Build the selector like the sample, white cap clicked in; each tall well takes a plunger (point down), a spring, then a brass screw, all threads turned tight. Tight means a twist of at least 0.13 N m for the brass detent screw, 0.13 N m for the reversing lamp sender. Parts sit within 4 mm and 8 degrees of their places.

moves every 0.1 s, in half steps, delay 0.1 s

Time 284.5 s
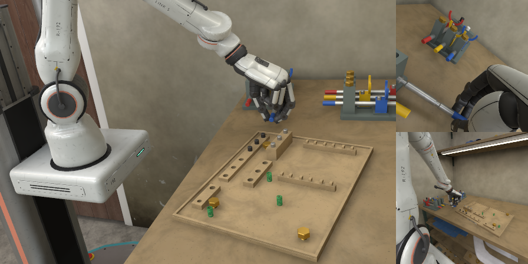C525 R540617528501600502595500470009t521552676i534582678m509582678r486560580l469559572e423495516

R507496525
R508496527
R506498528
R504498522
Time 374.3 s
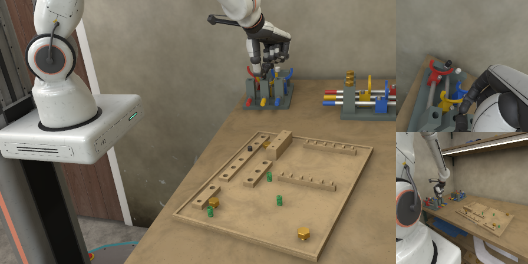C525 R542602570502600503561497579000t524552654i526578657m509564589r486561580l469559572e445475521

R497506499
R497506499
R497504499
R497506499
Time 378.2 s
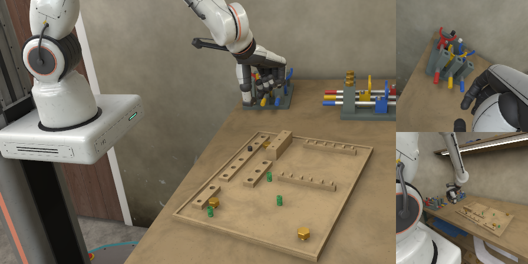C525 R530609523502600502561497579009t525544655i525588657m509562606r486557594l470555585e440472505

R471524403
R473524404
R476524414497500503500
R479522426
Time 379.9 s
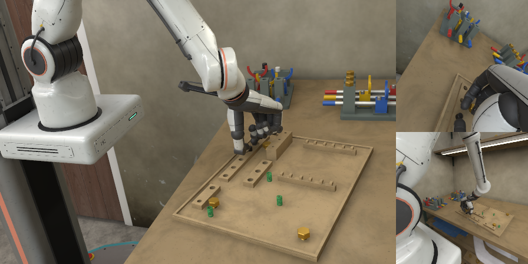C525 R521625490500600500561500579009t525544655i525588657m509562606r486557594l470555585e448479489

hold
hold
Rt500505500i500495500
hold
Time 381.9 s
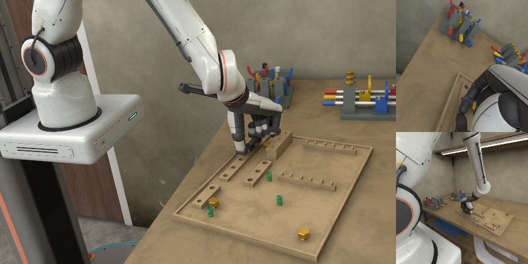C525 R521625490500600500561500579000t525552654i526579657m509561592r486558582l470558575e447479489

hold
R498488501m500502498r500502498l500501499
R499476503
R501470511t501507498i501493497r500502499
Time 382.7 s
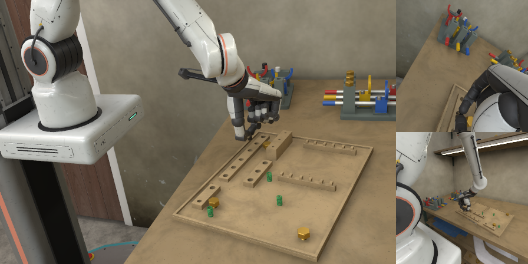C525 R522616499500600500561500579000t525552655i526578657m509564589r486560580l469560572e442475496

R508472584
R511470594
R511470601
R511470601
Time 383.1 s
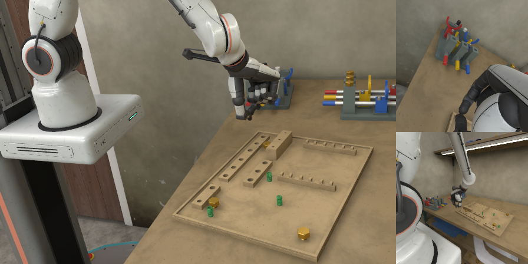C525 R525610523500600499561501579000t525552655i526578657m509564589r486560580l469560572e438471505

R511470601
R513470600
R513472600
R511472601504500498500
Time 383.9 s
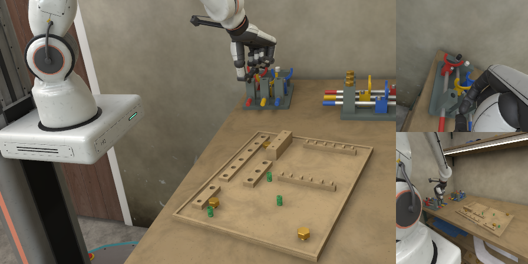C525 R530600564499600500561500579000t525552655i526578657m509564589r486560580l469560572e436470519

R506494557
R503504536
R501512517
R500508504
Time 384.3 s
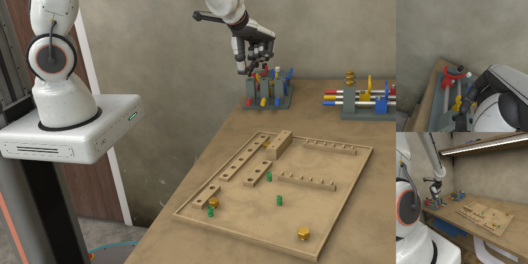C525 R531601573500600500561500579000t525552655i526578657m509564589r486560580l469560572e438471522

R500502500
hold
hold
hold
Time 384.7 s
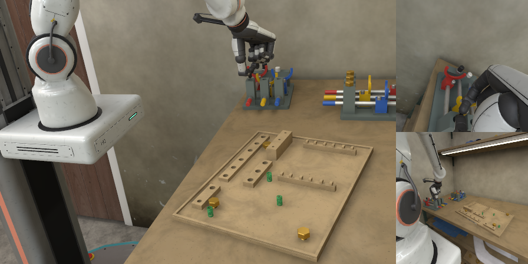C525 R531601573500600501561499579000t525552655i526578657m509564589r486560580l469560572e438471522

hold
R497498497504500494500
R498500496505498491500
R498502496
R499504498502500499500
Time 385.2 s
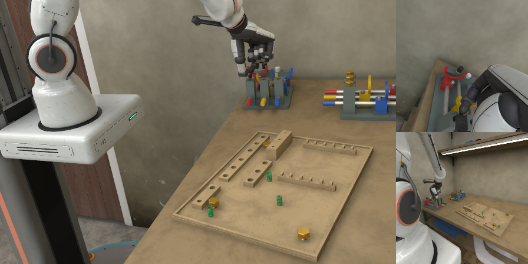C525 R532602573504600503560495580000t525552655i526578657m509564589r486560580l469560572e438471521

R497506499
R497506499
R497506499
R499506498
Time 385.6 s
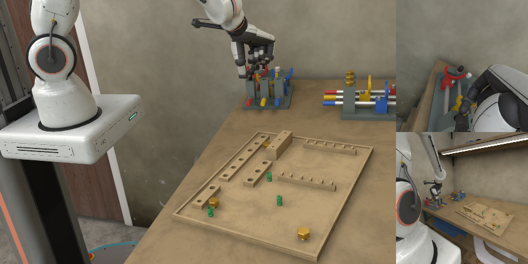C525 R532603573504600504561495579000t525552655i526578657m509564589r486560580l469560572e439472522

R499506498
R499508498
hold
hold
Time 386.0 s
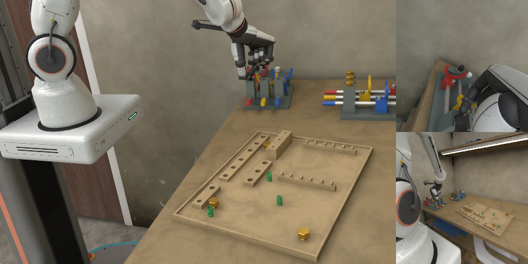C525 R532604573504600504561495579000t525551655i526577656m509564589r486560580l469560572e439472522

hold
R499498498
R499490498
R500484500
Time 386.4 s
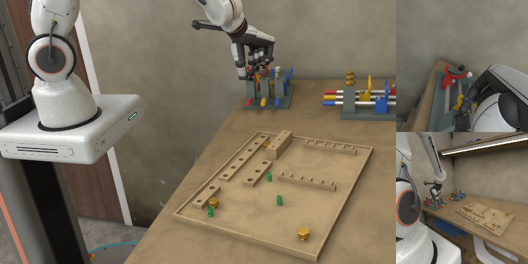C525 R532604573504600504561495579000t525551655i526578657m509564589r486560580l469560572e439472522

R497482499500502500500t500508496i501495497
R497488499
hold
hold
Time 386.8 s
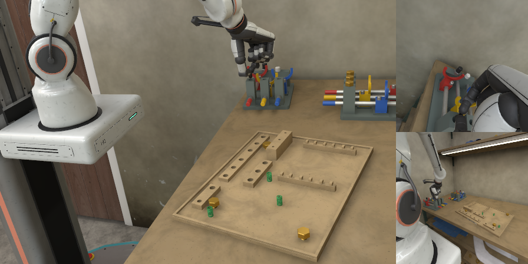C525 R532601573504600504561495579000t524552655i526578657m509564589r486560580l469560572e437471521

hold
R498498496502498499500
R498500496504498498500t501506497i501495498r499501499
R499504498t501504498i501497499r499501500
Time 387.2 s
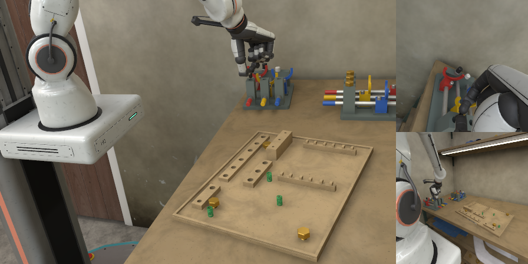C525 R532601573504600504561494579000t524552655i526578657m509564589r486560580l469560572e438471521

R497506499502500499500t501503498i500498499m500499502r500500501l501499501
R497506499m500499503r500499502l501499502
R497506499m500499503r500499503l501499502
R497506499m500500502l501499502
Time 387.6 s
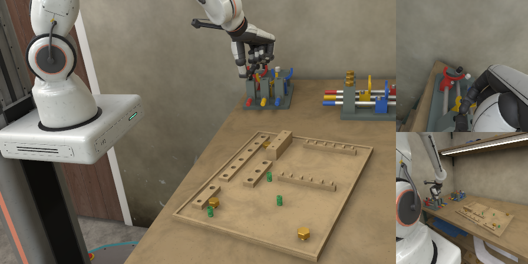C525 R532603573504600505560493579000t525552654i526578657m509563591r486560581l469559574e439472521

R497506499
R499506498
R499506498
hold
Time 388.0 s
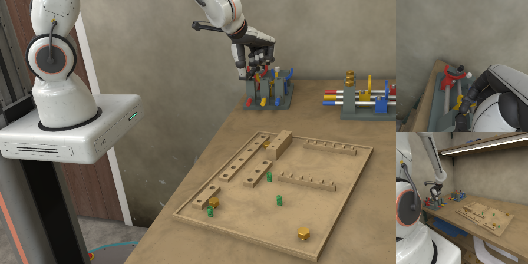C525 R532604573504600505560493579000t525552654i526578657m510563593r486560583l470558575e440472522

hold
hold
hold
R497498499t500502499m500500501
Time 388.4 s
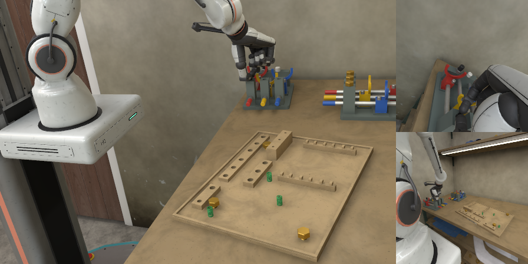C525 R532605573504600505560493579000t525552654i526578657m510563593r486560583l470558575e440472522

Rt500501500i500499500m500500501
Rt500499500i500501500m500500499
Rt500498500i500502500m500500499
Rt500497500i500503500
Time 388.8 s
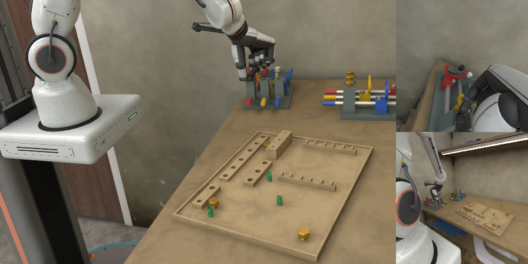C525 R532605573504600505560493579000t525552654i526579657m510563592r486560583l470558575e440472522

Rt500493500i499508500m500500503r500498504l500498503
Ri499508499m499500508r500498507l500498506
Rm499499510
Rm500500503r500499506l501499505
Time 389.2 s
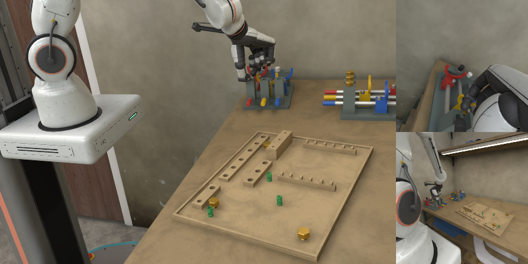C525 R532605573504600505560493579009t525545654i525588656m509562600r486558589l469556581e440472522

Rm500500503r500500503l501500502
Rm500500503r500500503l501500502
Rm500499505r500500502l500500502
Rm500500503
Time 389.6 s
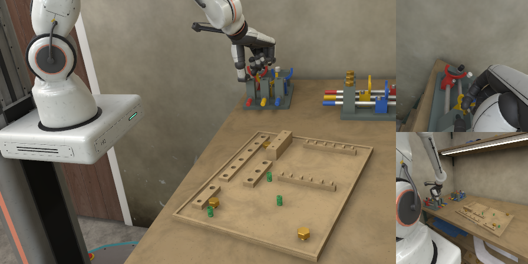C525 R532605573504600505560493579009t525544654i525589656m509562604r486557593l470556584e440472522

Rm500500502
hold
R497494499
R497486499
R497480495
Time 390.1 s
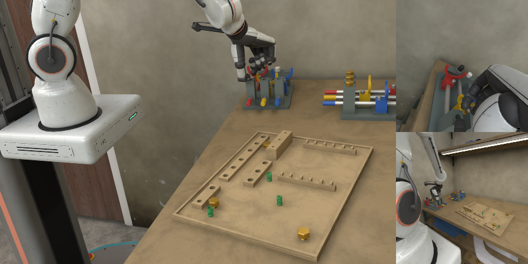C525 R532604573504600506561493579009t525545654i525589656m509561605r486557594l469555585e439472521

R498480481500498500500
R497486464
R497494446501496502500
R497500431499494503500
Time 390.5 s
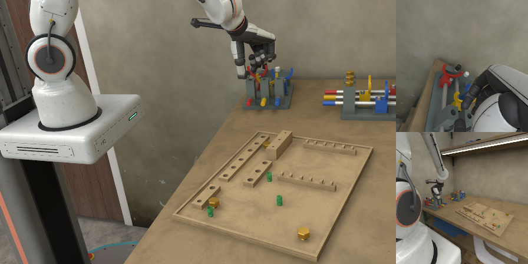C525 R531601566504600506559493580009t525545654i525589656m509561605r486557594l469555585e437471518

R495506418498492501500
R496508409498492501500
R494510401499492503500
R494512397499492503500
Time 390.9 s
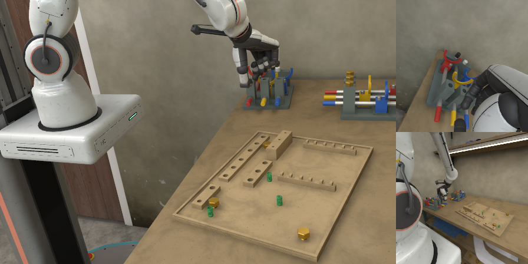C525 R531602546504600505554493584009t525545654i525589656m509561605r486557594l469555585e438471512

R494514397496492502500
R495514394496492502500
R495514394497490503500
R495514394497490503500
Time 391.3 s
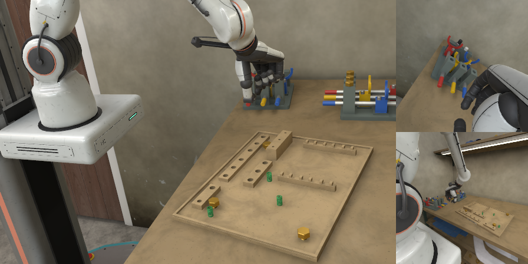C525 R530605524503600505548494587009t525545654i525589656m509561605r486557594l469555585e442473504

R494516397497492503500
R495516394496492502500
R495516394496492502500
R493518395496490502500
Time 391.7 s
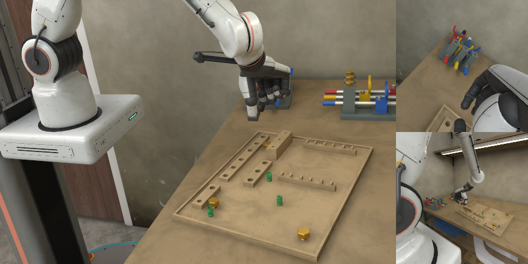C525 R529609501503600504543495590009t525545654i525589656m509561605r486557594l469555585e447477494

R493518395496490502500
R494518397496492502500
R497518398496492502500
R497518402496492502500
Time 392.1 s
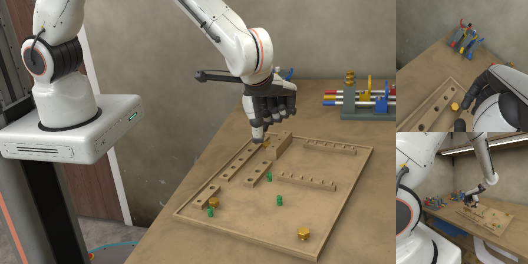C525 R528613478502600503536497593009t525545654i525589656m509561605r486557594l469555585e451484483

R495518414496492502500
R495518423496494502500
R497516435496496502500
R499516450496496502500
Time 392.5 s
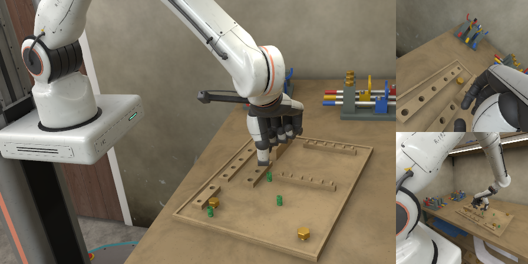C525 R528617460501600502532498595009t525545654i525589656m509561605r486557594l469555585e454491474

R498518468
R497516484498498501500
R497508495
hold
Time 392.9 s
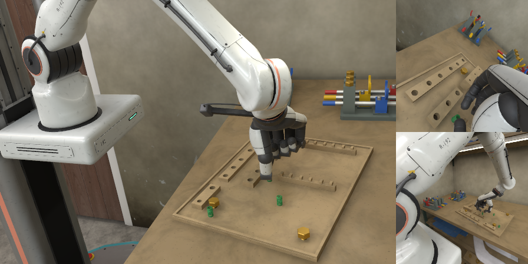C525 R527621455500600501530499595009t525545654i525589656m509561605r486557594l469555585e456495471

hold
R500510504
R500520504497500499500
R500522504
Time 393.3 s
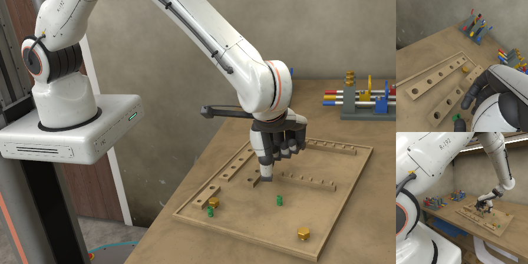C525 R528623456501600500530500595009t525545654i525589656m509561605r486557594l469555585e457495471

R499516503
hold
hold
hold
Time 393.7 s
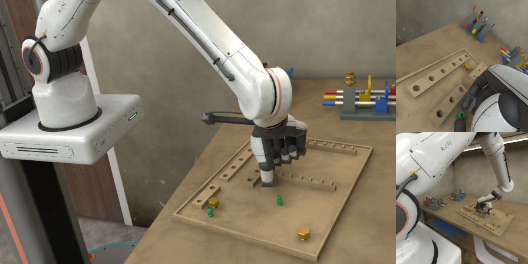C525 R528625456501600500530500595009t525545654i525589656m509561605r486557594l469555585e457496471

Rt500505500i501495500
hold
Ri500495500
Rt500502500i500495500
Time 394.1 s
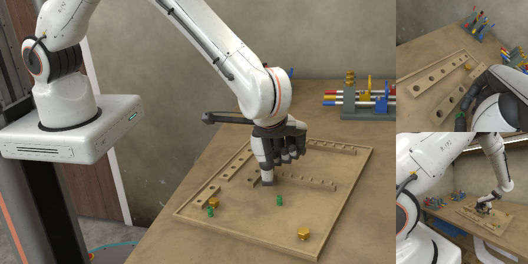C525 R528625456501600500530500595002t525549654i526584656m509561605r486557594l469555585e457496471

Rt500502500i500495500
Rt500503500i501495500
Rt500499500i500499500
Rt500501499i500498499m500500499r500500499l501500499
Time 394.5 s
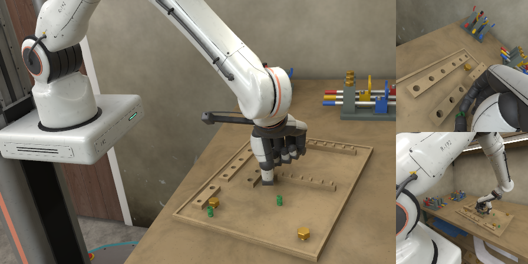C525 R528625456501600500530500595000t525550655i526580657m509561605r486557594l469555585e457496471

Rt500504498i500496497m500500496r500500496l501501496
Rt501506497i501494496m500499495
Ri501495497m500500495r500500496l501501496
Rt501506498i501494498m500500495r500500496l501501496
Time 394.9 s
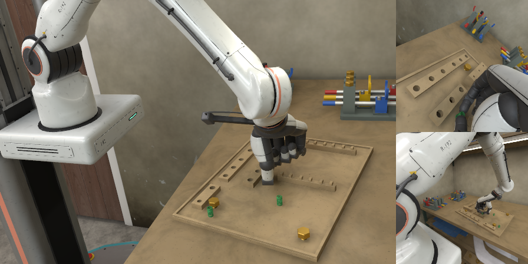C525 R528625456501600500530500595000t525551653i526579656m509561600r486557590l470556581e457496471

Rm500500495r500500496
Rm500500496r500501496l500501497
Rm500500496r500501496l500501497
Rm500500496r500501496l500501497
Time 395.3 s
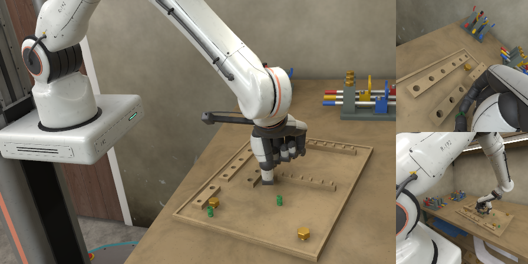C525 R528625456501600500530500595000t525551654i526579656m509561595r486558584l470558576e457496471

Rm500500496r500501496l500501497
hold
Rm500502498r499502498l500501498
R500492500
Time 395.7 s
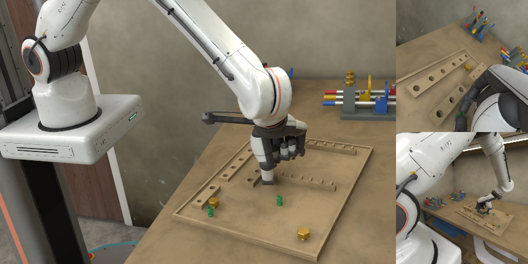C525 R528625456501600500530500595000t525551654i526579656m509562590r486559581l469559573e457496471

R498480501
R499472507m500501499r500502499
R501474517
R506478532
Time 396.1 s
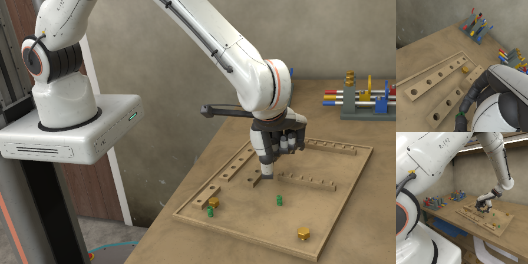C525 R528621458501600500530500595000t525551654i526579656m509564589r486561580l469559572e456493473

R511478548
R514478564502500499500
R515478575
R518476586
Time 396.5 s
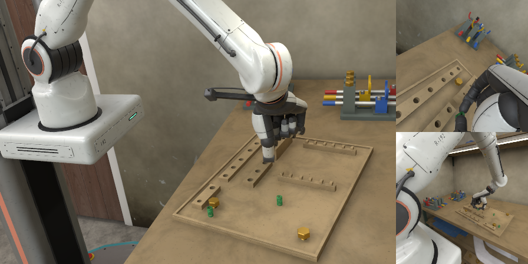C525 R531616471501600500530500595000t525551654i526579656m509564589r486561580l469559572e455489480

R520476595502500499500
R521476598504500500500
R520478596
R520478596504500498500
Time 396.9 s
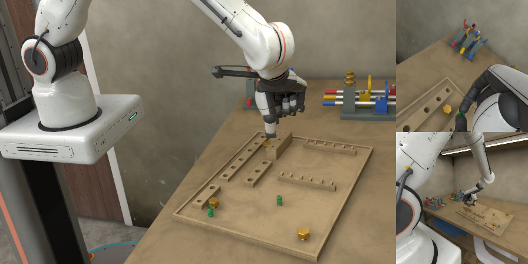C525 R536611492500600501530499595000t525551654i526579656m509564589r486561580l469559572e455484490

R521478598
R521478598504500498500
R521480598
R522480596
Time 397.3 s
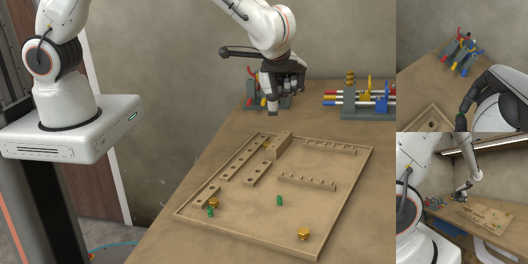C525 R541607514500600502530498595000t525551654i526579656m509564589r486561580l469559572e455482499

R521478598504500498500
R520480596
R523480597505500496500
R522482596
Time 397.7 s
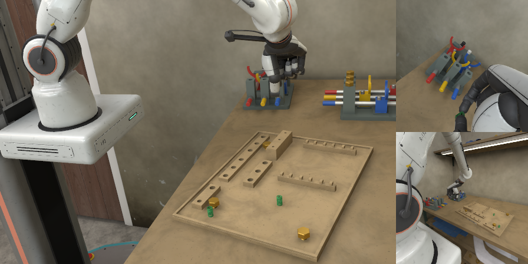C525 R547603539501600504530496595000t525551654i526579656m509564589r486561580l469559572e456482508

R521484594
R521484592504500498500
R517488580
R514490568
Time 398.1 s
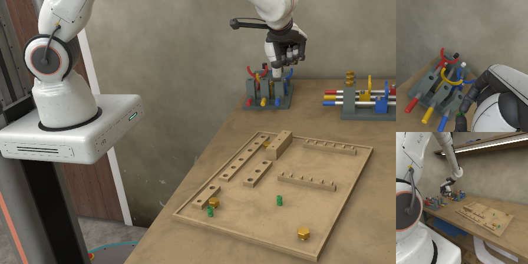C525 R551600557501600505530495595000t525551654i526579656m509564589r486561580l469559572e458483515

R512494559
R509502542
R506512523504500498500
R502512508
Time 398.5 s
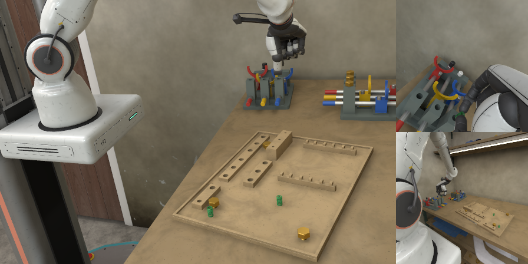C525 R553601567501600505530495595000t525551654i526579656m509564589r486561580l469559572e460485519

hold
R497498499
hold
hold
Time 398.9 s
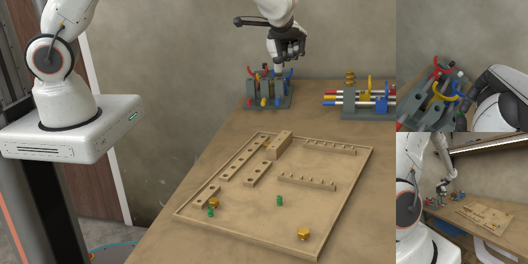C525 R553602568501600506530494595000t525551654i526579656m509564589r486561580l469559572e460485519

R497500497500502496500
R496504495
R497504497500500496500
R499506498501500497500
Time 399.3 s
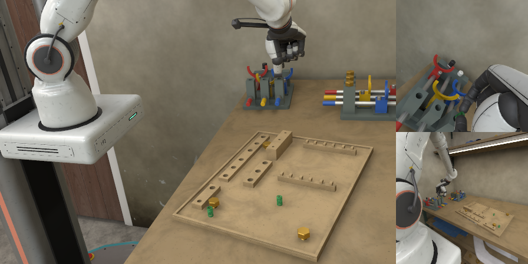C525 R554603567504600506530493595000t525551654i526579656m509564589r486561580l469559572e460485519

R497508499
R497508499
R497508499
R497506499
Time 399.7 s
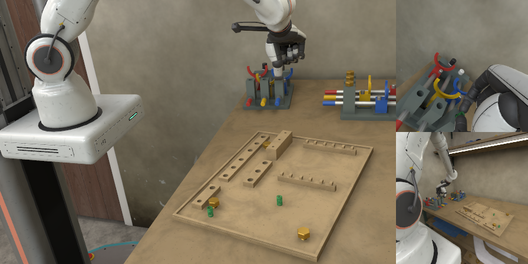C525 R554605567504600507530492595000t525551654i526579656m509564589r486561580l469559572e460486519

R497504499
hold
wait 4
Rt500503499i500497499
Rt499500500i500499500
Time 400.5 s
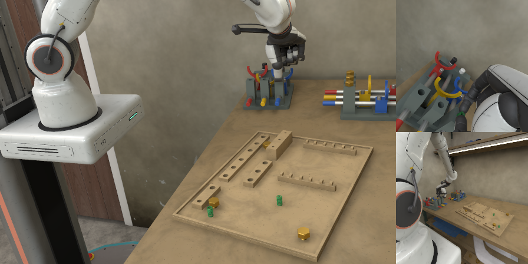C525 R554606567504600507530492595000t525551654i526579656m509564589r486561580l469559572e461486519

Rt500499500i500501500
Rt500498500i500502500
Rt501498500i500503500
Rt501497500i500503500
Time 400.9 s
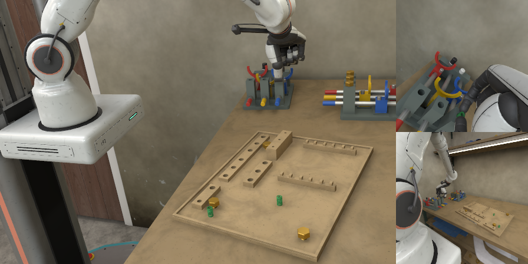C525 R554606567504600507530492595002t525549654i526581657m509564589r486561580l469559572e461486519

Rt500493501i499508500m500499506r500497504l501498504
Rt500493501m500499508r500496505l500498504
Rt499494501m500499508r500497509l501497508
Rt500495500m499500508r500500506l500499505
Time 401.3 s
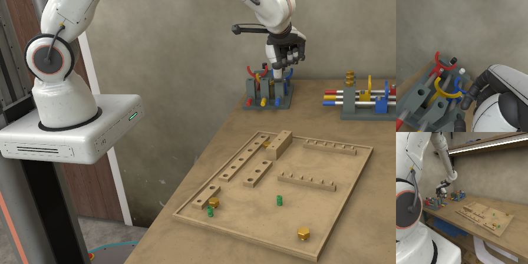C525 R554606567504600507530492595011t525543654i525589657m509563597r486557585l469557577e461486519

Rm499499508r500500504l500500504
Rt500498501m500498505r500500503l500500502
Rt499500501i500499500m500500503r500500503l501500502
Rt500502501m500501502r500500503l501500502
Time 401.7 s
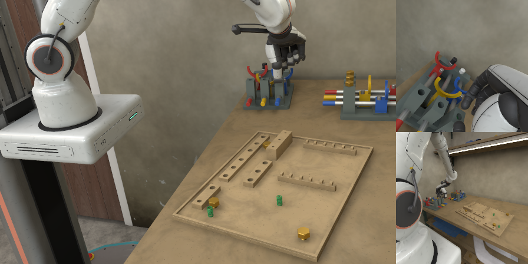C525 R554606567504600506530493595014t524540655i525589657m509561604r486558591l469556582e461486519

Rt500504500r500500503l501500502
R497492499t500504500m500500501
R497482499t500505499l500499501
R497478493l500499501
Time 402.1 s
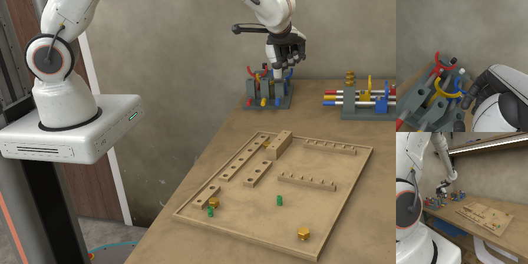C525 R553604567504600507530492595011t524543655i525589657m509562605r486557594l470556584e460485519

R494480478t500502499
R490486460
R488492446t500499500
R486500432499500503500
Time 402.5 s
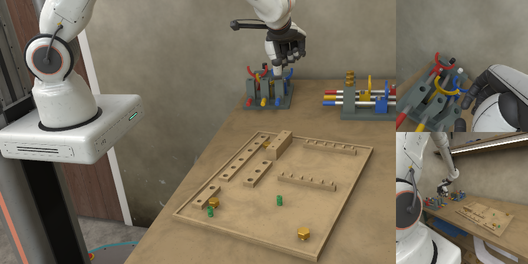C525 R552602559505600507530492595008t524545654i525589657m509562605r486557594l470555585e458483516

R483504420
R481504412498500501500
R480506404
R481508401
